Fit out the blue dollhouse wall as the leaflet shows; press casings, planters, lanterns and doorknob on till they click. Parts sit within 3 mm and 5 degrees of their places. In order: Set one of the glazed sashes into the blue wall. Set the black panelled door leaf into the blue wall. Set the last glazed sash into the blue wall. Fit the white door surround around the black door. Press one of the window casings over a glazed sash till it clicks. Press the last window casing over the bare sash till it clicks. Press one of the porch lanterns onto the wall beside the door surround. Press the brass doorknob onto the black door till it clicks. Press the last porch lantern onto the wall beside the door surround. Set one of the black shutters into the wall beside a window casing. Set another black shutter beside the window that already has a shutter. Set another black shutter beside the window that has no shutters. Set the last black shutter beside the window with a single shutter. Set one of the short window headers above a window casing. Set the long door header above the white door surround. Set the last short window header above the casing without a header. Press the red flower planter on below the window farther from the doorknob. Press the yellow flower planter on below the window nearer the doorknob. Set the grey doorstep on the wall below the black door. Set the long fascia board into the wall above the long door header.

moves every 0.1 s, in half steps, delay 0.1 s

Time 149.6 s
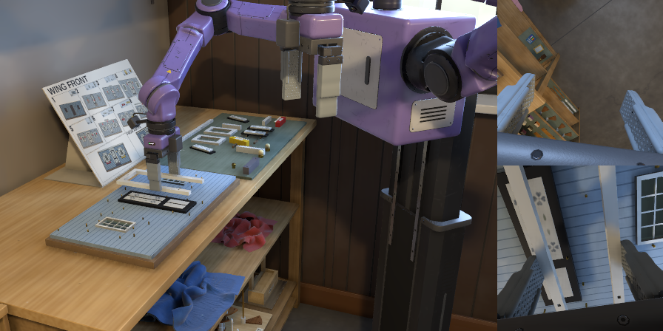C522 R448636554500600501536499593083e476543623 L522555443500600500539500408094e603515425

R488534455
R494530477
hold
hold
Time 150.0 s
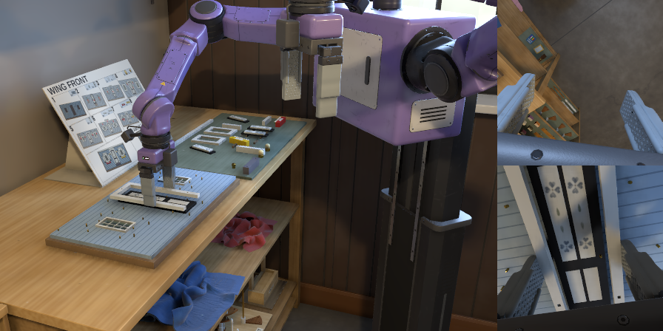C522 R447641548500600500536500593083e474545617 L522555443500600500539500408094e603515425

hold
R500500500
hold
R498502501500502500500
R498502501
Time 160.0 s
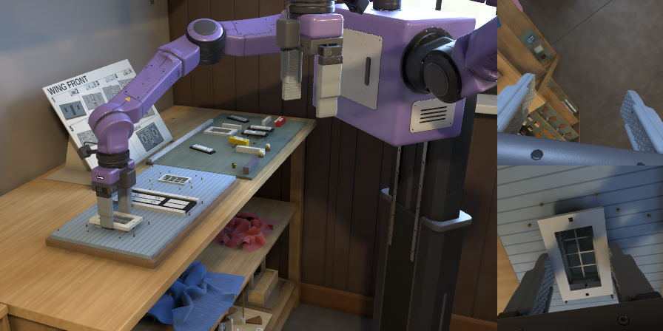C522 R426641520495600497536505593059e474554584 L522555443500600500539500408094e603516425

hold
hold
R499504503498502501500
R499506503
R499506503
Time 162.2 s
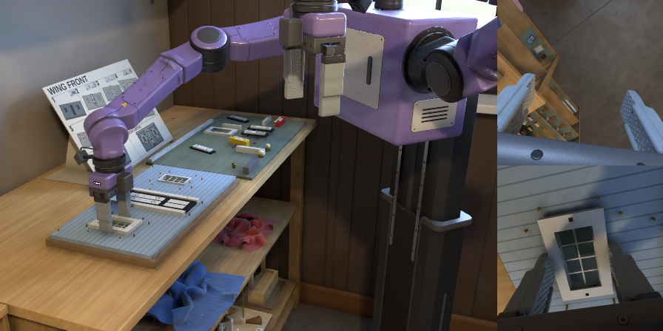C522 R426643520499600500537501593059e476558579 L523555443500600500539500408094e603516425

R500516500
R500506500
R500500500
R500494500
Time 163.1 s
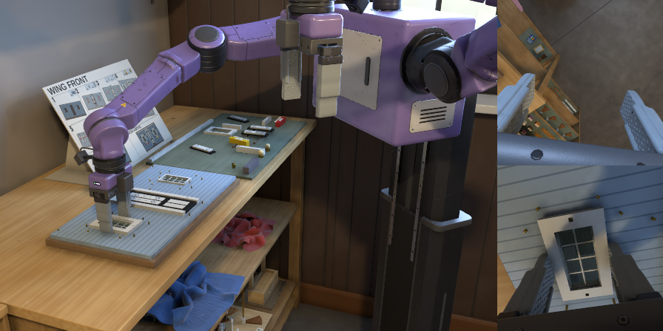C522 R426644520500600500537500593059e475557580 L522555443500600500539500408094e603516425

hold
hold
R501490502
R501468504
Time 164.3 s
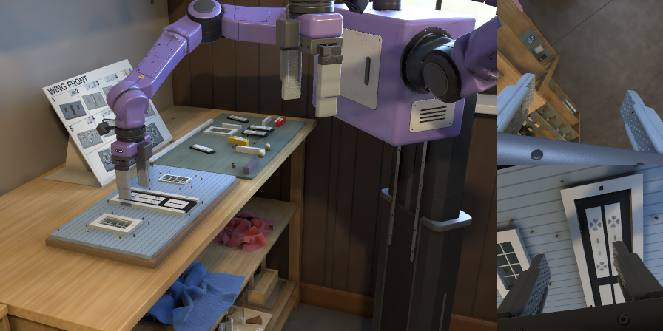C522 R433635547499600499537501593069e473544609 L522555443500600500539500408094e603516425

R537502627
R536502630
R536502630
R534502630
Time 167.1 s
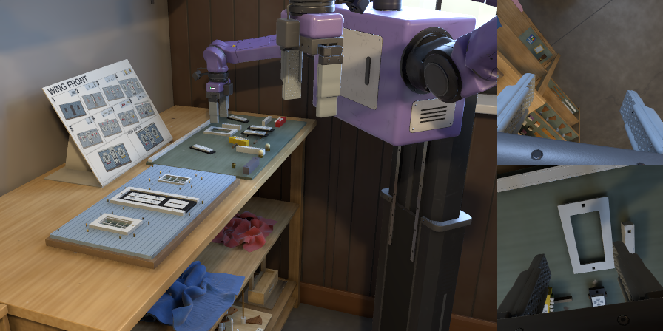C522 R475636696500600499536501593069e554566672 L522555443500600500539500408094e603516425

R503500508
R501500502502500499500
R500500500
hold
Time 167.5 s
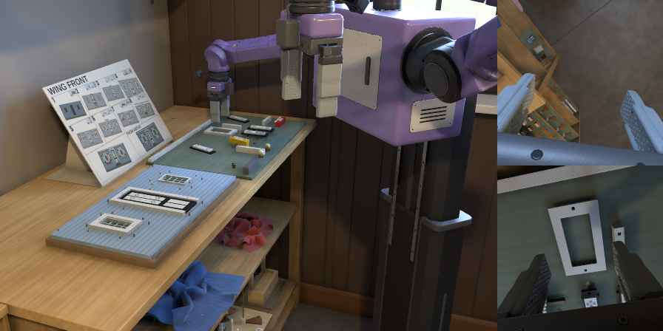C522 R476636697500600500536500593069e554566672 L522555443500600500539500408094e603516425

R499510498500500500496
R497528499
R497544499
R498550501
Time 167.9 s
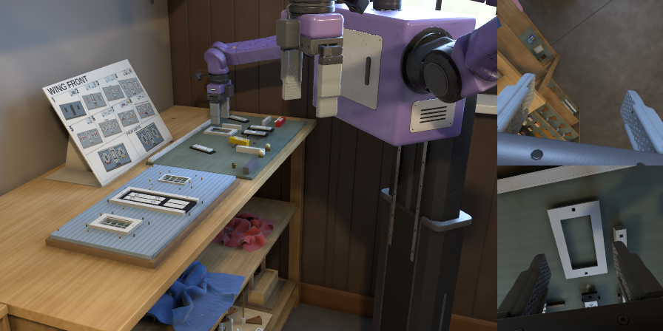C522 R475639697500600500536500593069e554566672 L523555443500600500539500408094e603516425

R498546501501502502500
R500538500
R500526500
hold
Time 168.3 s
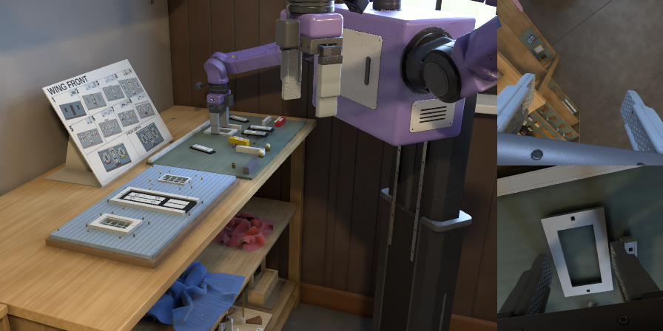C522 R475647697500600500537500593065e552569671 L522555443500600500539500408094e603516425

hold
hold
R502500499500500500460
R502500499500500500460
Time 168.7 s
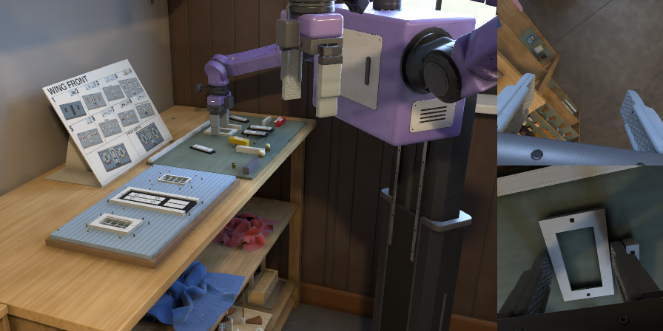C522 R475648697500600500537500593061e552570671 L522555443500600500539500408094e603516425

R502500499500500500490
R500500500500500500490
R500496500500500500490
R500478500
R498456494
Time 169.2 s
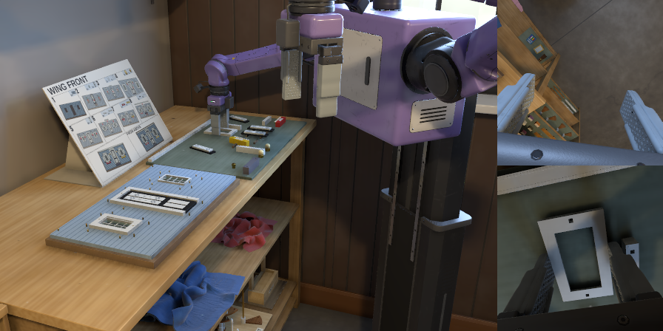C522 R475648697500600500537500593059e552570671 L522555443500600500539500408094e603516425

R495438474
R490434448
R483448417
R477466394
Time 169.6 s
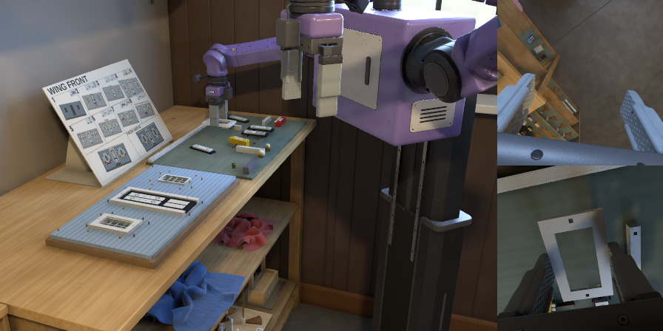C522 R474637692499600501537500593059e554567672 L523555443500600500539500408094e603516425

R475486377498500501500
R474496373
R474500373
R474500373496500501500
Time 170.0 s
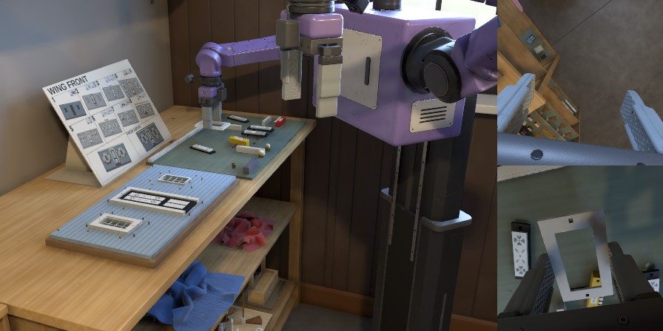C522 R470635671499600500537500593059e554566672 L522555443500600500539500408094e603516425

R473500372
R473500372497500503500
R474500373
R474500373
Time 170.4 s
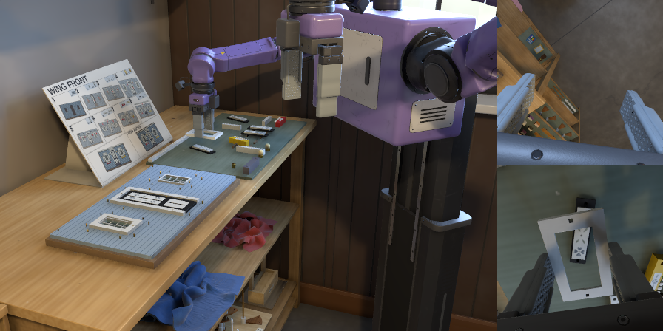C522 R464635646498600499537501593059e544568672 L522555443500600500539500408094e603516425

R474500373496498501500
R473498372
R473498372497500503500
R473500372497500503500
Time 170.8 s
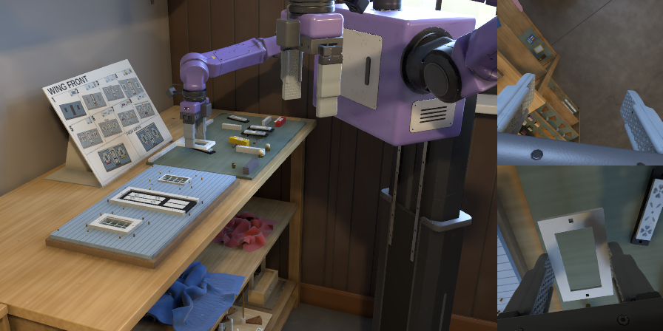C522 R460635626497600498536502593059e534566672 L522555443500600500539500408094e603516425

R472500374
R473500376
R473500378497500503500
R475504382
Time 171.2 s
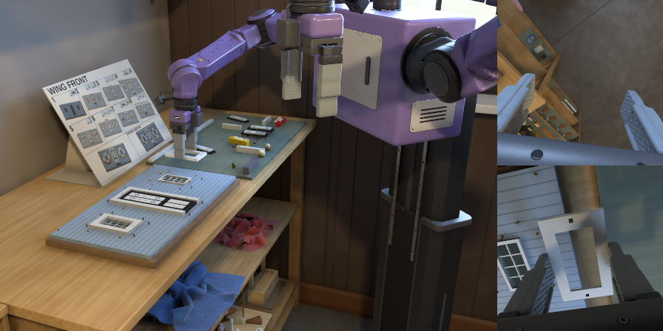C522 R455635601496600498536503593059e507550663 L522555443500600500539500408094e603516425

R477512394
R481520411
R488528436
R492532460
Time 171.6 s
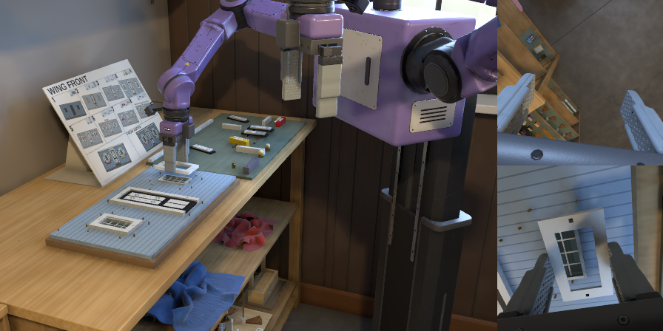C522 R451638585495600498536504593059e491541649 L522555443500600500539500408094e603516425

hold
R498512494
R497502499498500501500
hold
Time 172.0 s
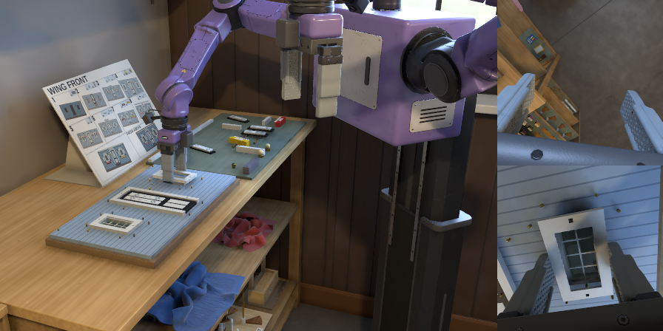C522 R451641583495600497536505593059e488541646 L522555443500600500539500408094e603516425

hold
R498502501
hold
R498504501
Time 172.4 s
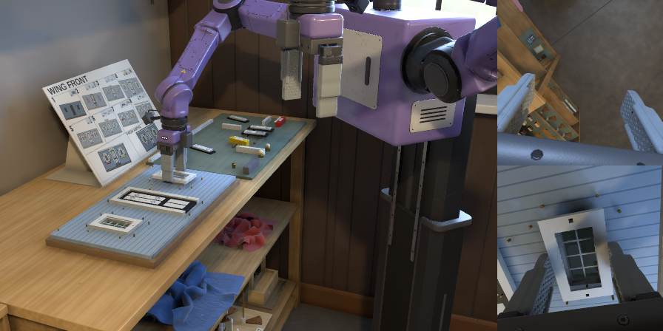C522 R451641583495600496536505593059e488541646 L522555443500600500539500408094e603516425

R498504501
R498504501
R497502499
R497502499501500497500
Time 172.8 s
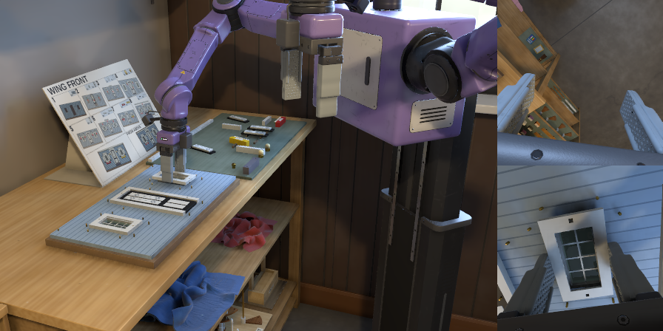C522 R450642583495600497536505593059e488542646 L522555443500600500539500408094e603516425

R497502499502500495500
R497504499506500494500
R500506500506500494500
R500508500
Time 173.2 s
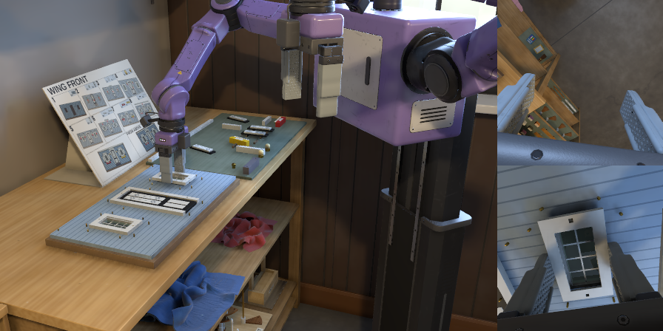C522 R450642583499600499536501593059e486541643 L523555443500600500539500408094e603516425

R501510502
hold
hold
R498504501
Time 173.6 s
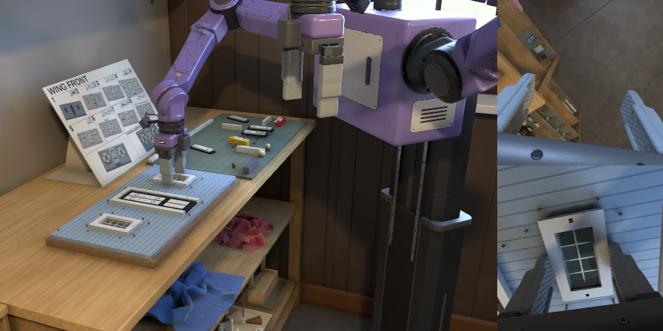C522 R450643583500600500536500593059e486541643 L523555443500600500539500408094e603516425

hold
hold
R500510500
R500518500
R500524500
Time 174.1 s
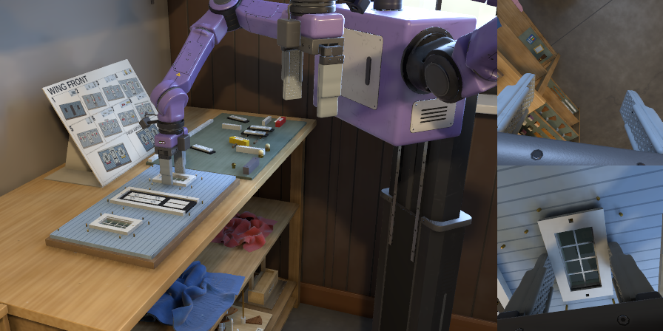C522 R450643583500600500536500593059e486541643 L523555443500600500539500408094e603515425

R500528500
R498528501
R498526501
R498516501
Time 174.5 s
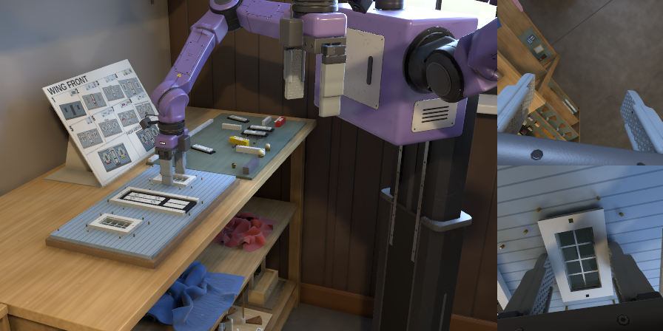C522 R450644583499600500536500593060e485542642 L523555443500600500539500408094e603516425

R498504501
R498498501
R498492501
hold
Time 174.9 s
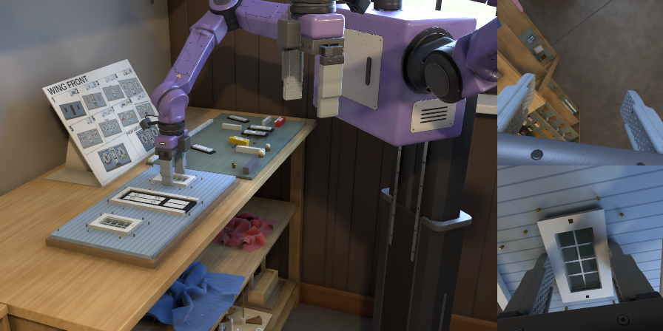C522 R450644583499600500536500593059e486542643 L523555443500600500539500408094e603516425

hold
hold
R498490501500500500511
hold
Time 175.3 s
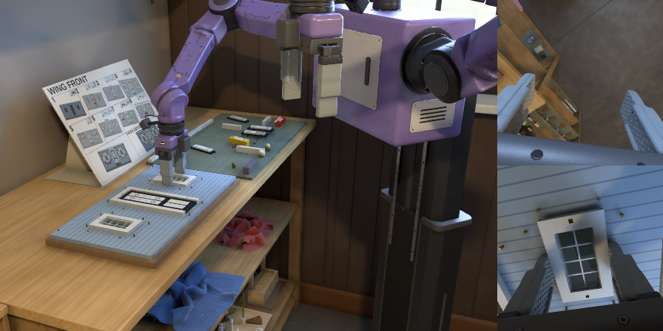C522 R450643583499600500536500593070e486541643 L522555443500600500539500408094e603515425

hold
hold
R500492500
R500476500
R502462499
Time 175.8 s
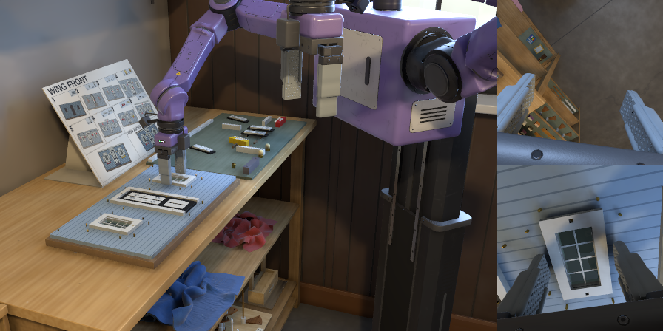C522 R450642583499600500536500593070e486541643 L522555443500600500539500408094e603516425

R502458499
R502466499
hold
hold
